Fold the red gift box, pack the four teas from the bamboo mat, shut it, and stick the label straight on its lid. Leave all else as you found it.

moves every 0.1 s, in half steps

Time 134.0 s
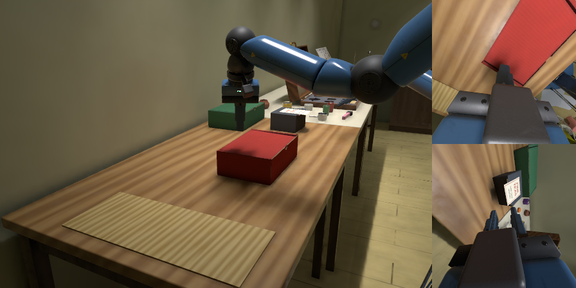C518 R617564575431557545452418532030e689547477 L519563482501598520600501493000e583523425

R500498500
hold
hold
hold
R468526520512500518500 L502500499
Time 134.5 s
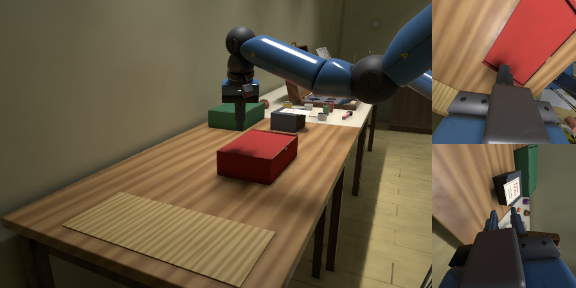C518 R616564575430555546454417530030e689548477 L520563482501598520600501493000e583523425

R438552539524500535500
R437556541524500535500
R445548537521500530500
R449536536515502521500
R451522535
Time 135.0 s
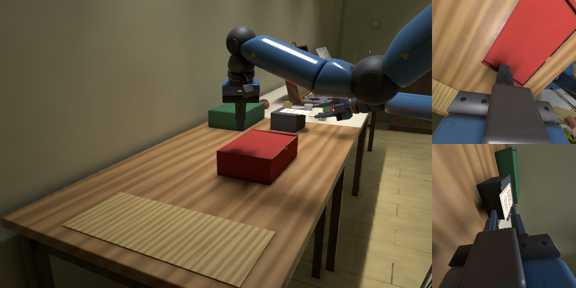C518 R600577586420527553478404515030e685548484 L520563482501598520600501493000e583523425

R457508528501502502500 L500498500
R470502519
R485500510500500500470
R495500505
R500500500
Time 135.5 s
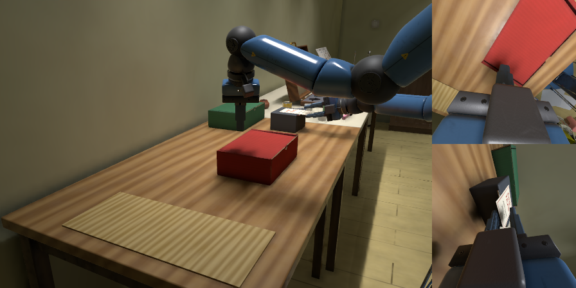C518 R594577590420526554478403514019e681547491 L520563482501598520600501493000e583523425

hold
hold
hold
hold
hold
R498488501
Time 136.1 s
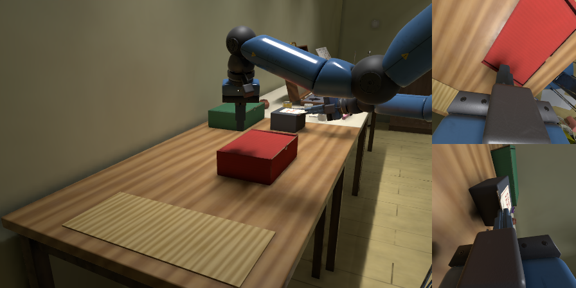C518 R594577590420526554479403514000e681547491 L520563482501598520600501493000e583523425

R495470503
R490450508
R487444509
R490446506
R495450505
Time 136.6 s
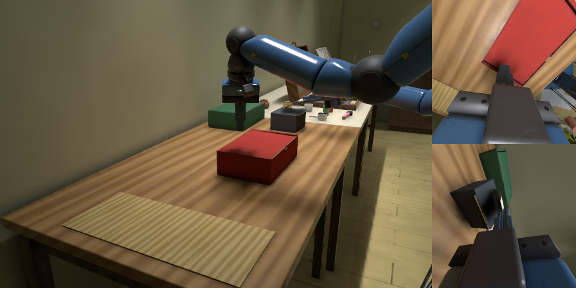C518 R591564592420526554478403514000e680547492 L520563482501598520600501493000e583523425

R497456503
R495460495
R478466459500498500500
R460474419
R449486397500498500500
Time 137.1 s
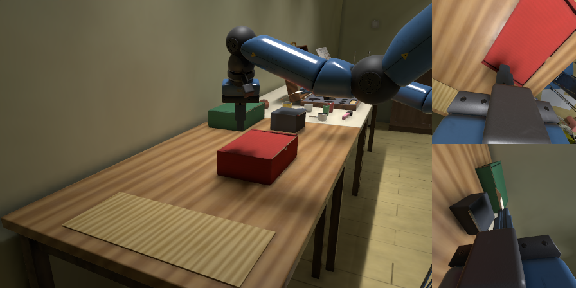C518 R585555580419526553478404514000e682548488 L520563482501598520600501493000e583523425

R445498388
R443502387499496502500
R443504387
R443504387500496500500
R443504387
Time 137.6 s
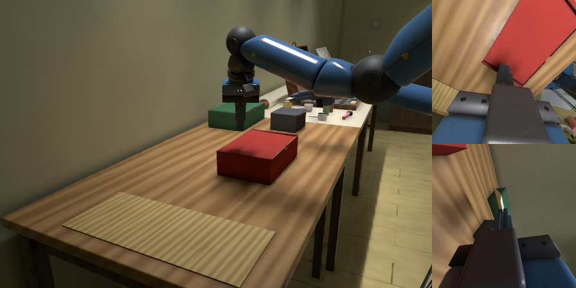C518 R569555549418526551478403514000e688548482 L520563482501598520600501493000e583523425

R443504387500496500500
R443504387
R443502387
R443502387500496500500
R443504387
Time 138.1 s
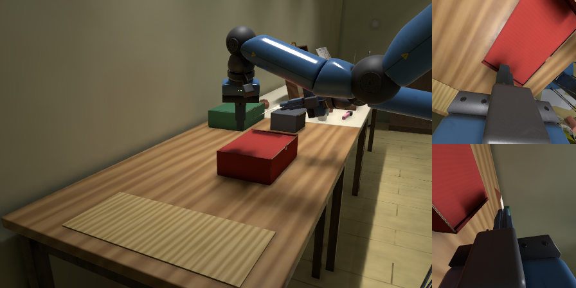C518 R554556517417526549477403513000e683548483 L520563482501598520600501493000e583523425

R444504392
R451510404499496502500
R461516421
R475514448
R485508471
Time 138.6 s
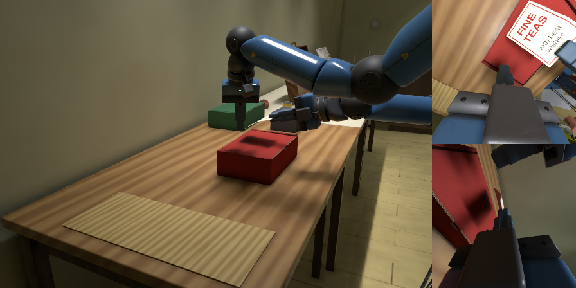C518 R543559496416525548478403512000e672547481 L520563482501598520600501493000e583523425

R493504486
R498504493
hold
R499500498
hold
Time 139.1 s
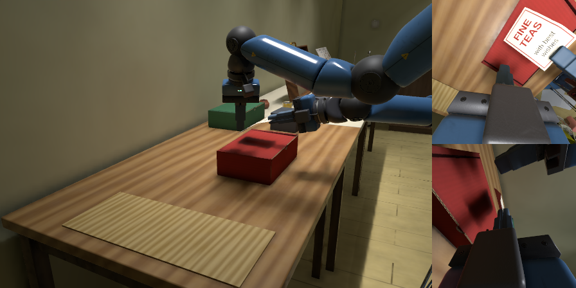C518 R542560494416525547478403513000e670546480 L520563482501598520600501493000e583523425

hold
R502522501 L506510524
R502542499 L511520551501500498500
R507546496 L517526560
R512540495 L519528559
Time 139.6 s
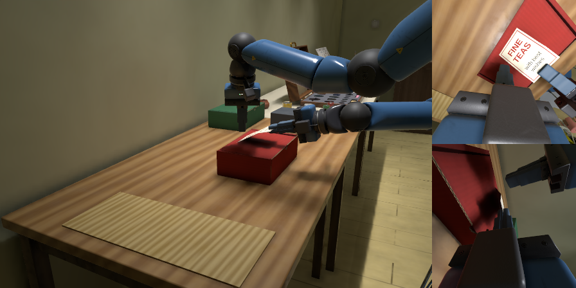C518 R543568494416525547478403513000e671547480 L522567493502598520600499493000e583520429

R510532494 L521528547
R507522496 L519526538
R505516495 L516526531
R505518497 L517524529
R502512499 L509522519
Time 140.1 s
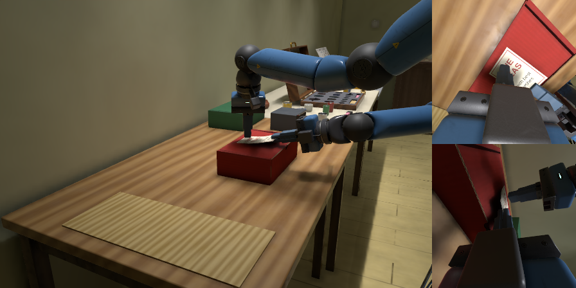C518 R545574493416525547478403512000e672547480 L527575502502598520600500493000e584518435

L504518507
L500516500
R500498500500500500514 L501516498
hold
L501510498
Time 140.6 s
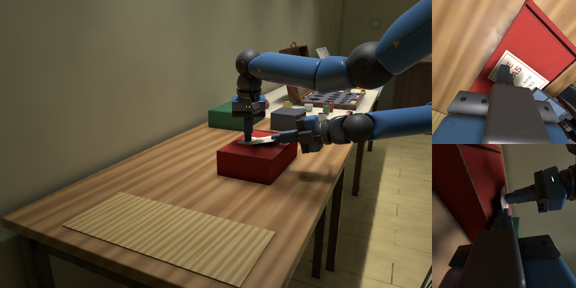C518 R545574493416525547478403512000e671547480 L527577503501598521600500493000e584517436

hold
hold
hold
hold
hold
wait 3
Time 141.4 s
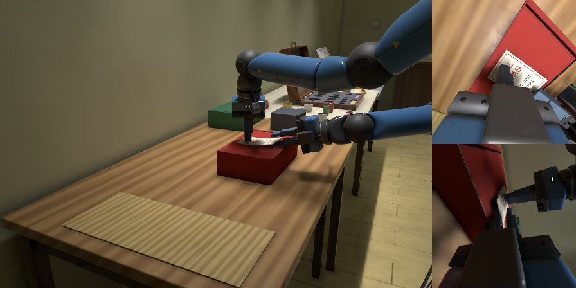C518 R545574493416525547478403512014e672547480 L527578503501598521600500493000e584517436

R498500501
hold
R498502501
R498502501
hold
R500500500
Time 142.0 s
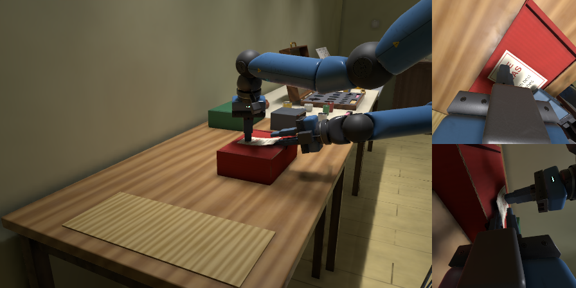C518 R545574493416525547478403512014e671547480 L527578503501598521600500493000e584517436

R512498493
R522496487
R527494484
R531492485 L501506498
R549484495 L505496495
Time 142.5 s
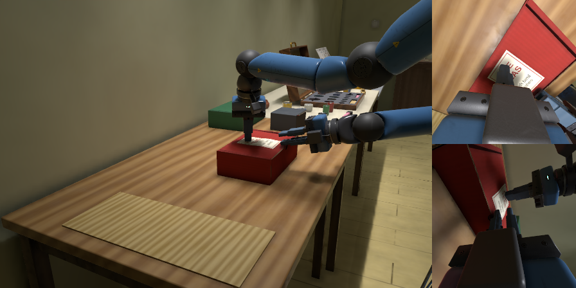C518 R551573490416525547478403513014e677547481 L527578503501598521600500493000e584517436

R569474506 L513486491
R570470517 L522484487
R563474527500500500500 L529492483
R558476532 L531500484
R555476535500500500536 L527502484
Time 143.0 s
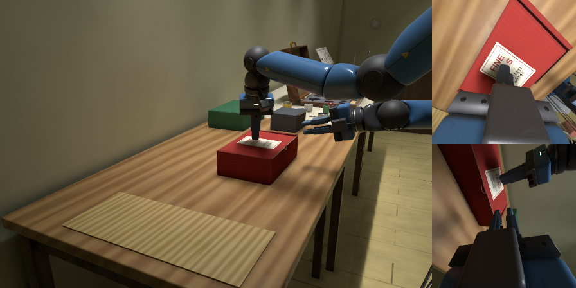C518 R569566495416526547477403513014e696547485 L533575499501598521600500493000e589524431

R552474547 L517508490
R548470559 L507514496
R547466562 L502514499
R545468558 L502512499
R528480536 L502508499
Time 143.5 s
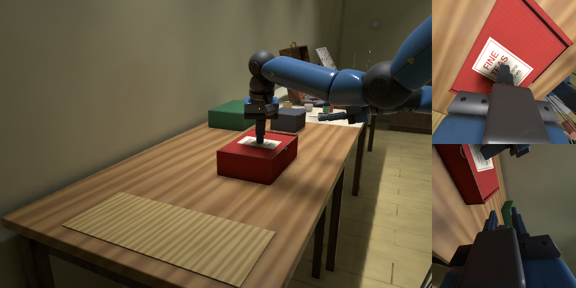C518 R582558510415526547477404513040e712544483 L536578498501598521600500493000e592526430

L502506499
L507494498
R498500499 L515484492
L534484480
L553494471
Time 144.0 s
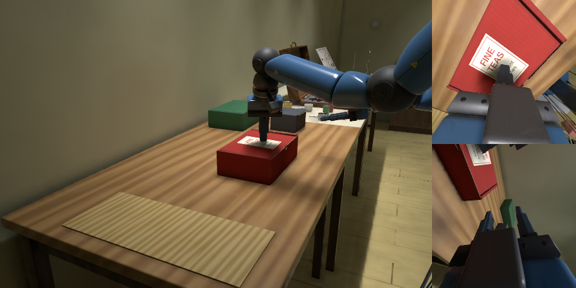C518 R583557511416526547477403513050e713544482 L539576496502598521600500493000e595530427

L543506478
L517514490
L502516499
L501516498
L501510498
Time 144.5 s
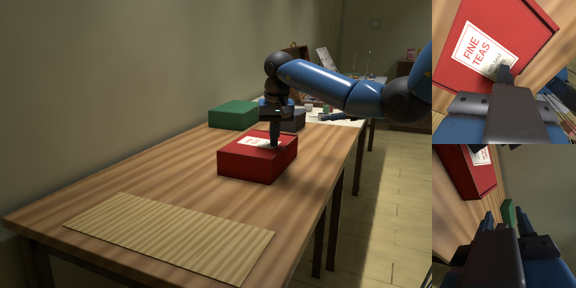C518 R583557511416526547477403513050e713544482 L545578493502598521600500493000e599533424

L501502496500500500540
L500472484504494501540
L499438467510484503540
L496432439516472502540
L496444416522464504528
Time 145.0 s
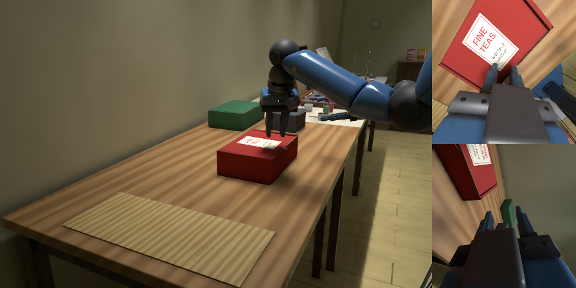C518 R583557512416526547477403513050e713544482 L545568485497596528600502505036e602537417

L496450408526460505500
L494452407524458504500
L493458417522462504500
L495466434518470503500
L497478458512480501500
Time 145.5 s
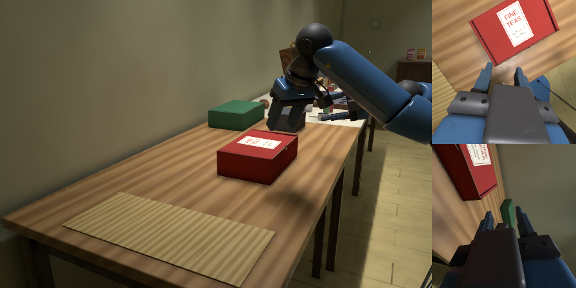C518 R583557511416526547477403513050e713544482 L544556462480588544592501539050e614545401

L497488479506490500500
hold
hold
hold
hold
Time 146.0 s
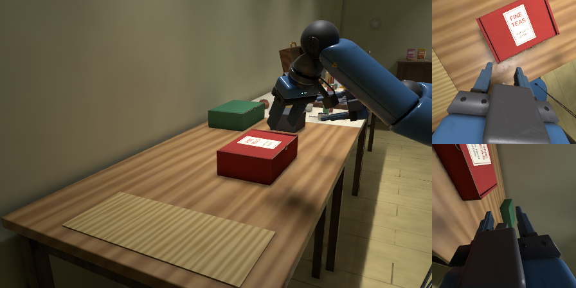C518 R583557511416526547477403513050e713544482 L543555459479587545590499543050e615545399

hold
hold
hold
R502500501
hold
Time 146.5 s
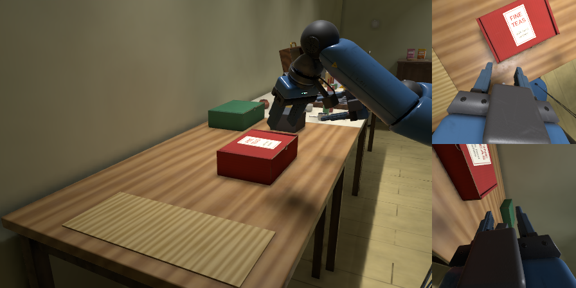C518 R583557511416526547477403513050e713544482 L543555459479587545590500543050e615545399

hold
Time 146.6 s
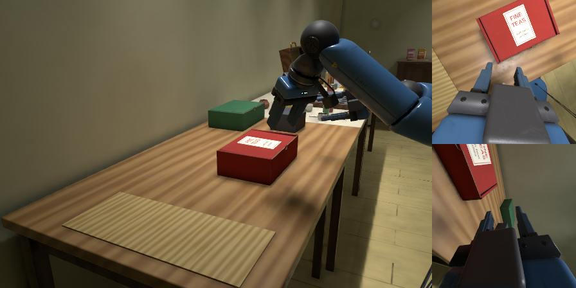C518 R583557511416526547477403513050e713544482 L543555459479587545590500543050e615545399

hold
hold
hold
hold
hold
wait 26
done
